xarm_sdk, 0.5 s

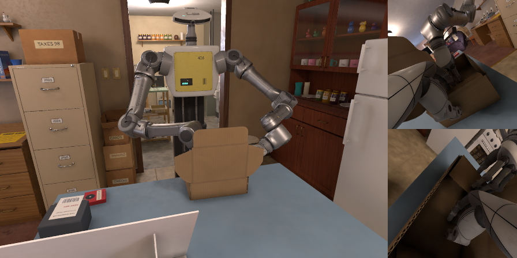R 585 -41 23, 19 -23 -95, 12 97 -21, 20, tips 16 32 134, 25 67 135, 7 69 135, -11 70 132. L 587 103 63, 3 -35 -94, -5 94 -35, 48, tips 13 -19 134, 25 -83 135, 6 -83 135, -12 -83 131. Base. Camera 1403 -227 542, -94 16 -31, 18 98 -2
right.set_servo_cartesian([585.1, -41.1, 23.1, -167.4, 12.0, 175.5])
right.set_gripper_position(161)
right.move_thumb(15.5, 32.2, 134.1)
right.move_index(24.5, 66.9, 134.5)
right.move_middle(6.9, 69.3, 135.2)
right.move_ring(-10.9, 69.7, 131.7)
left.set_servo_cartesian([586.5, 102.6, 63.5, -159.7, 0.6, -176.8])
left.set_gripper_position(393)
left.move_thumb(13.3, -18.6, 133.9)
left.move_index(24.7, -82.7, 135.2)
left.move_middle(6.3, -82.8, 135.3)
left.move_ring(-11.6, -83.2, 131.0)
base.move(0.0, 0.0, 0.0)

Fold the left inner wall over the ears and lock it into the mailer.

right.set_servo_cartesian([584.7, -42.8, 10.4, -166.7, 12.0, 175.5])
right.set_gripper_position(294)
right.move_thumb(15.2, 32.2, 134.1)
right.move_index(28.4, 98.4, 137.5)
right.move_middle(6.8, 68.6, 135.2)
right.move_ring(-10.9, 69.3, 131.7)
left.set_servo_cartesian([597.3, 103.4, 51.4, -165.3, 5.6, -178.4])
left.set_gripper_position(299)
left.move_thumb(13.6, -26.2, 133.5)
left.move_index(24.5, -77.6, 134.8)
left.move_middle(6.6, -80.6, 135.3)
left.move_ring(-11.5, -77.2, 131.1)
